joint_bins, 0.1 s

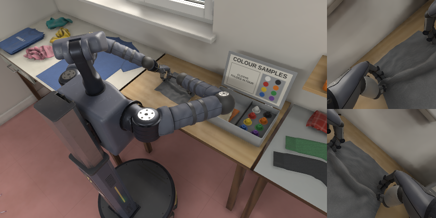R joints 81 33 -102 103 40 -66 84, 566 -90 16, 1 2 -100, 100 3 1, 8, tips 15 38 124, 24 61 125, 6 60 125, -10 41 62, -22 40 56. L joints 93 34 -118 101 45 -51 85, 582 116 14, 0 -3 -100, -99 11 -1, 9, tips 15 -37 123, 24 -62 125, 6 -60 124, -10 -40 63, -21 -39 57. Torso joints 601. Base. Camera -259 -649 1006, 47 47 -75, 61 -79 -11

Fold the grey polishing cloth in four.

129 128 128 129 128 127 128 29 128 126 128 128 128 128 128 129 129 128 128 129 128 128 129 128 128 128 128 128 128 128 34 128 128 128 128 128 128 128 128 128 128 128 128 128 128 128 128 128 128 128
